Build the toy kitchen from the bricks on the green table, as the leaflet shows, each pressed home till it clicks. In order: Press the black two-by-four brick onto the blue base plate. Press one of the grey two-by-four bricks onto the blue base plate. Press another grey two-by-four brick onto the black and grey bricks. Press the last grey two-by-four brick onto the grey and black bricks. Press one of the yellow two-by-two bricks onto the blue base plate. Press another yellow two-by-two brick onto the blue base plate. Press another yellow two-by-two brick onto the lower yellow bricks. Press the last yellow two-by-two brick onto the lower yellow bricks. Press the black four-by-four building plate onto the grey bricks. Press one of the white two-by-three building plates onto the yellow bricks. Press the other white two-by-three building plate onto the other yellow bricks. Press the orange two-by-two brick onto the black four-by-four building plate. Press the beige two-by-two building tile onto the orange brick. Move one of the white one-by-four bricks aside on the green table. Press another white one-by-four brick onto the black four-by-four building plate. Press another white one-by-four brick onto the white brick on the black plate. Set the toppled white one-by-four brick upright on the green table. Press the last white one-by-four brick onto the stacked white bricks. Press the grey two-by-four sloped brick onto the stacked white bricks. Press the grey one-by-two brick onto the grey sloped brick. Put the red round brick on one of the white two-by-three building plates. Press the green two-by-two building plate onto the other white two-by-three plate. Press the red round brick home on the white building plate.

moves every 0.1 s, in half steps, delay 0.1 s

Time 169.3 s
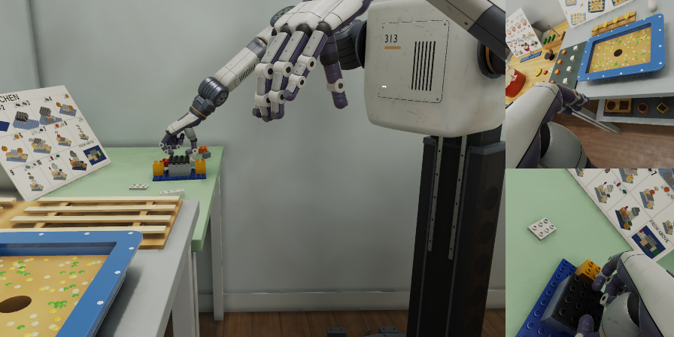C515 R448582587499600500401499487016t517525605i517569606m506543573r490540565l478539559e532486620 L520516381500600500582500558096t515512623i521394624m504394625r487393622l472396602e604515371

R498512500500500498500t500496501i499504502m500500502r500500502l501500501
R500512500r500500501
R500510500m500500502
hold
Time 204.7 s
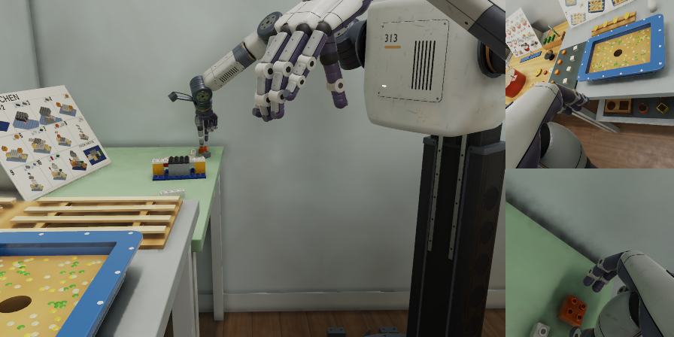C515 R457585664500600500502500600053t515513624i524581625m507581625r490540566l479539560e523491616 L520516381500600500582500558096t515512623i521394624m504394625r487393622l472396602e604515371

R502500500
hold
hold
R500510498t500505500i500495500m500495500
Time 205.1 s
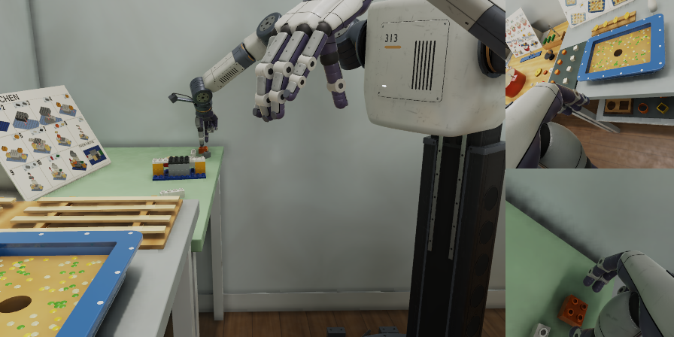C515 R458585664500600500502500600053t515513624i524581625m507581625r490540566l479539560e523491616 L520516381500600500582500558096t515512623i521394624m504394625r487393622l472396602e604515371

R498520498
R498526498t500505500i500495500m500495500
R498524498t500504500i500496500m500495500
R500520500t500503500i500496500m500495500
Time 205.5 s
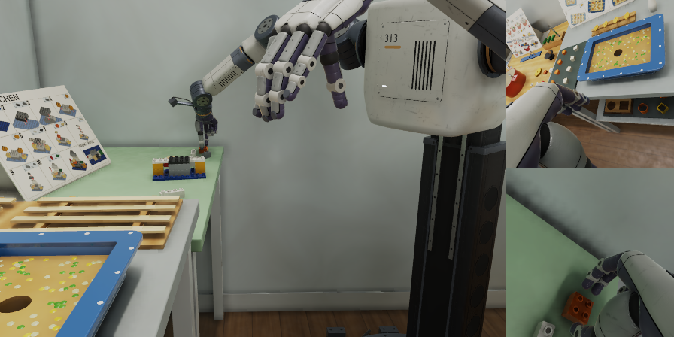C515 R457590664500600500502500600041t515519624i524575625m506575625r490540566l479539560e521494615 L520516381500600500582500558096t515512623i521394624m504394625r487393622l472396602e604515371

R500516500t500503500i500496500m500495500
Rt500503500i500496500m500495500
R500502500t500504500i500496500m500495500
Ri500496500m500495500
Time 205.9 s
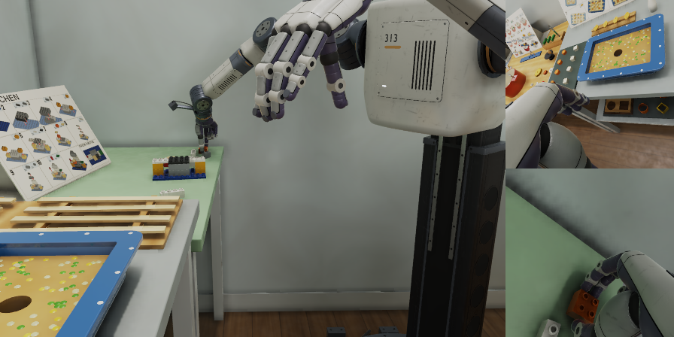C515 R457592663500600500502500600032t515522624i524570625m506568625r490540566l479539560e520495615 L520516381500600500582500558096t515512623i521394624m504394625r487393622l472396602e604515371

Rt500504500i500496500m500495500
Rt500499500i500496500m500501500
Ri500498500m500501500
Rt500509498i499498499m500496498r500500499l500500499
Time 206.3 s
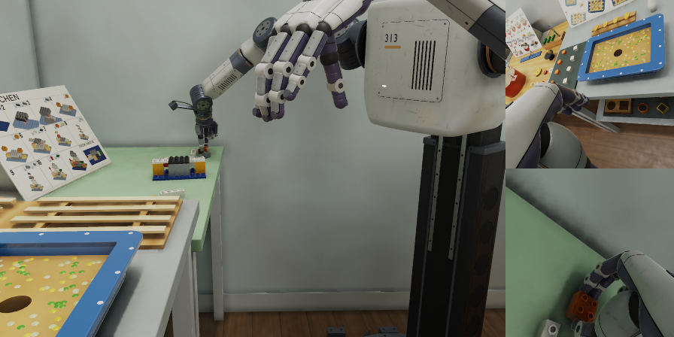C515 R457592663500600500502500600031t515521624i524566625m507567625r490540566l479539560e520495615 L520516381500600500582500558096t515512623i521394624m504394625r487393622l472396602e604515371

Rt501518496i499495498m499491497r500500497l500500497
Rt502523494i499491498m499489496l501500497
R500486498500498500500r500500497
R499462492i499490497m500489496r500500497l501501497
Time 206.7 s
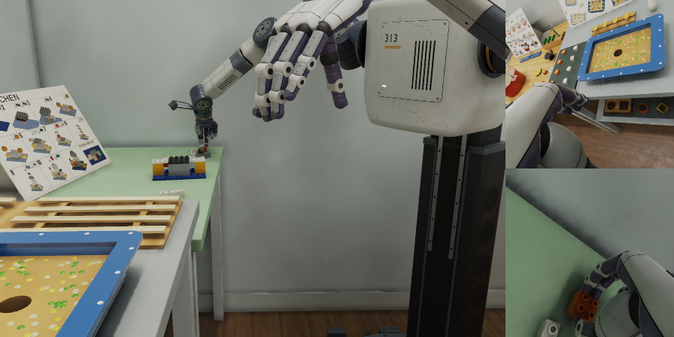C515 R457591663500600500502500600026t515525624i524567625m506566625r490540563l479539557e521494615 L520516381500600500582500558096t515512623i521394624m504394625r487393622l472396602e604515371

R498442472500498500500
R494434439500496500500r500500497
R492438411500494500500r500500497l500500498
R489450395500494500500
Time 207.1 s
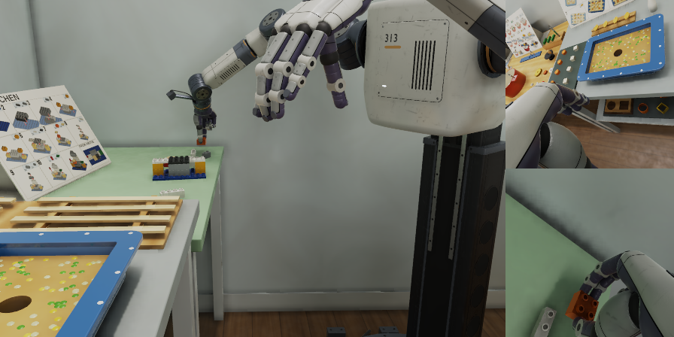C515 R456577650500600501499499600026t515525624i524566625m507566625r490540559l479540553e527486618 L520516381500600500582500558096t515512623i521394624m504394625r487393622l472396602e604515371

R487464389500492500500
R487474385498492498500r500501498l500501498
R489480385498492498500
R487486383498490500500
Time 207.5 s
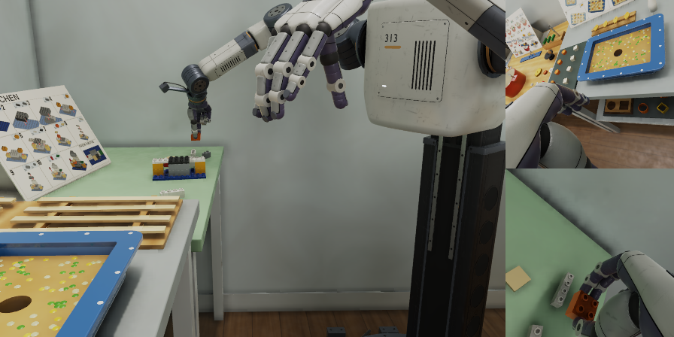C515 R454572628500600501493500600026t515525624i524566625m507566625r491541557l479541551e528484618 L520516381500600500582500558096t515512623i521394624m504394625r487393622l472396602e604515371

R487490383500490500500r499501499l500501499
R487496381500492498500
R487504383498494498500
R487512387498494498500r500502500
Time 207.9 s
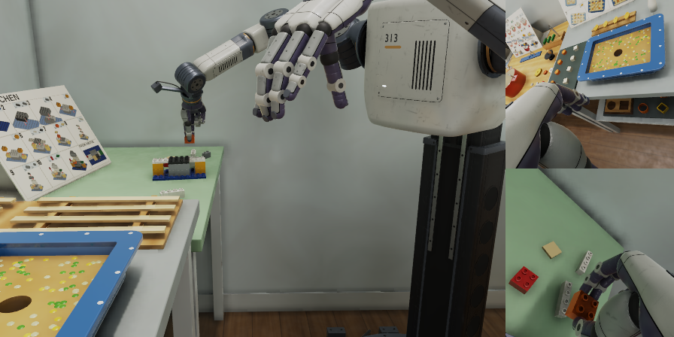C515 R452571607501600501488499599026t515525624i524566625m507566625r490541556l478542551e523489616 L520516381500600500582500558096t515512623i521394624m504394625r487393622l472396602e604514371

R490520409
R494530437500496500500
R498528468
hold
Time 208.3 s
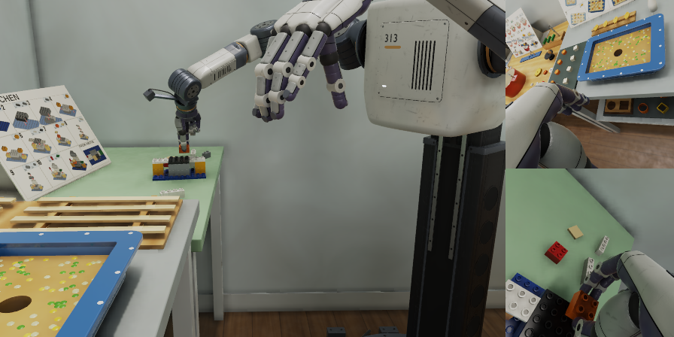C515 R451576593501600501486499599026t515525624i524566625m507566625r490543556l478542551e516496613 L520516381500600500582500558096t515512623i521394624m504394625r487393622l472396602e604515371

R500504498
hold
L500500500
hold
R500504500500498500500
R498506500500496500500
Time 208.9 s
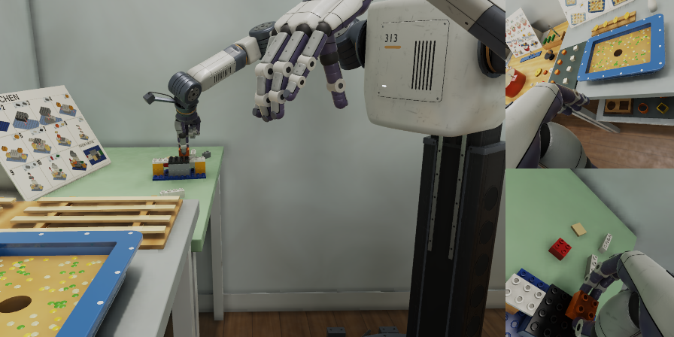C515 R451576593501600501486500599026t515525624i524566625m507566625r490543556l478542551e516497612 L520516381500600500582500558096t515512623i521394624m504394625r487393622l472396602e604515371

R500508498
R500508500500498500500
R500506500
hold
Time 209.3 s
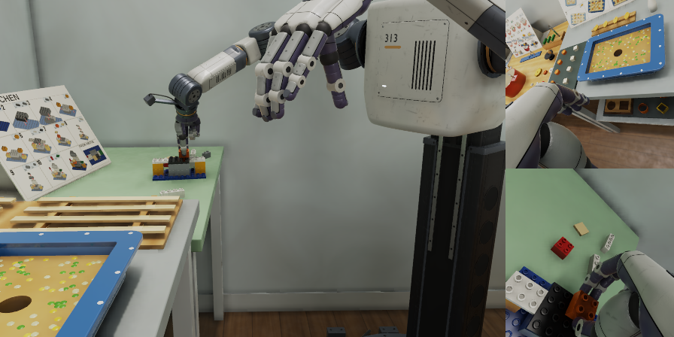C515 R451578593501600501484500599026t515525624i524566625m507566625r490543556l478542551e516497612 L520516381500600500582500558096t515512623i521394624m504394625r487393622l472396602e604514371

hold
R500504500t503528491i498488497m499487495
R500510500t503530489i498487496m499486494r500500499
R500516500t503531489i498486496m499485494
R500518500
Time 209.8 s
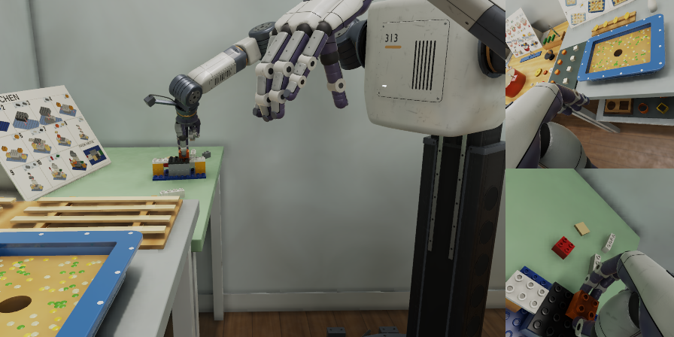C515 R451578593501600501484500599026t515525624i524566625m506566625r490543556l478542550e516497612 L520516381500600500582500558096t515512623i521394624m504394625r487393622l472396602e604514371

R500520500
R500518500
R500520500
R500522500
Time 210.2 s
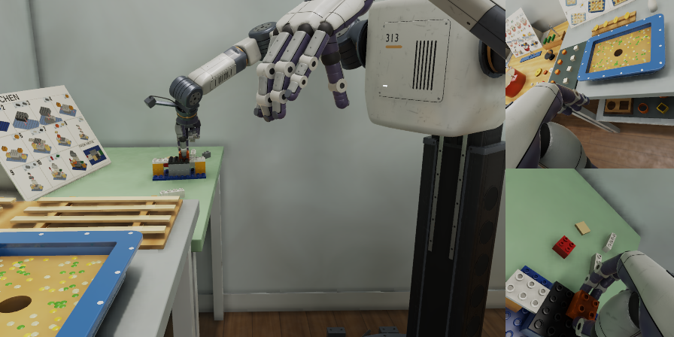C515 R451579593500600501484499599026t515525624i524566625m506566625r490543556l478542550e515498612 L520516381500600500582500558096t515512623i521394624m504394625r487393622l472396602e604515371

R500522500
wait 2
R498506502t501516496i499493498m500492497
R500506500t501500500i500499500m500499500
Rt500498500i500502500m500502500
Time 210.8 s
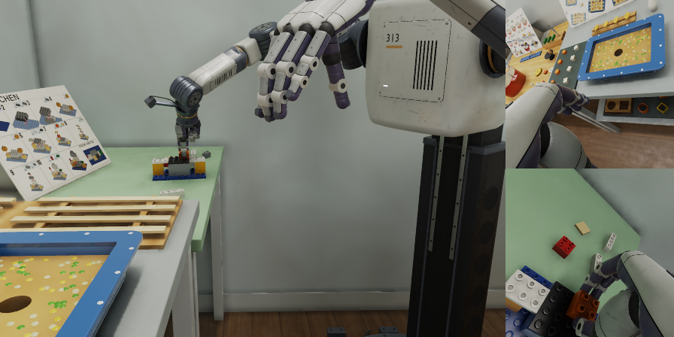C515 R451579593501600501484500599027t515524624i524566625m506566625r490543556l478542550e516497612 L520516381500600500582500558096t515512623i521394624m504394625r487393622l472396602e604515371

Rt500497500i500505500m500504500
Rt500494500i500509500m500509500r500499502l500499501
R500498500t500493500m500509500r500497503l500499503
R500482502t500493500m500506500r500498506l501498506
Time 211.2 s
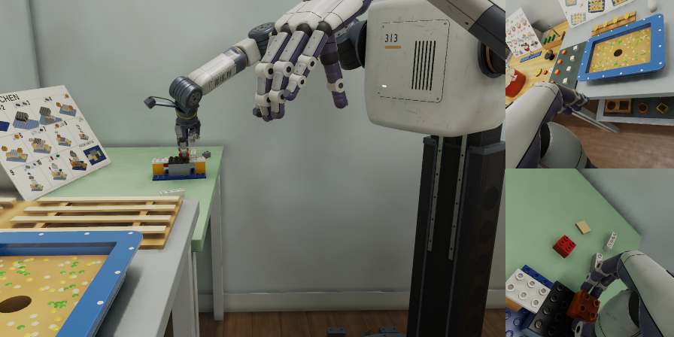C515 R451580593501600500484500599037t515521624i524573625m506572625r490542557l478541551e516497612 L520516381500600500582500558096t515512623i521394624m504394625r487393622l472396602e604515371

R498464506t500497500r500499504l501499504
R493462518500504500500t500501500
R490472525500506500500r500500502l500500502
R493486520
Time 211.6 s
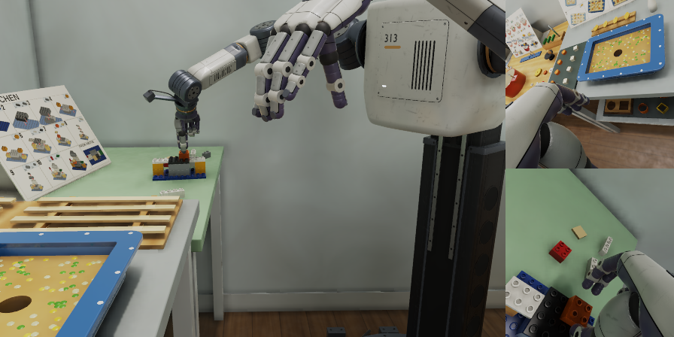C515 R450574595501600500485500599044t515517624i524576625m506576625r490540561l479540556e517495613 L520516381500600500582500558096t515512623i521394624m504394625r487393622l472396602e604514371

R495496510r500500502
Rr500500502l500500502
R500500500r500500502
Rr500500502
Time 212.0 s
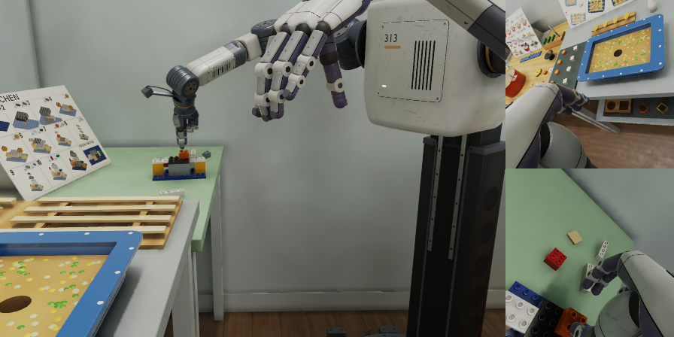C515 R449573597501600500486500599044t515517624i524576625m506576625r490540565l478539559e517495613 L520516381500600500582500558096t515512623i521394624m504394625r487393622l472396602e604514371

Rt500499501i500501501m500499500
Rt500493502i499509502m499490497
Rt499483501i495518501m499475480
Rt500476499i494522499m500470460
Rt500478497i494520497m500479460l501500501
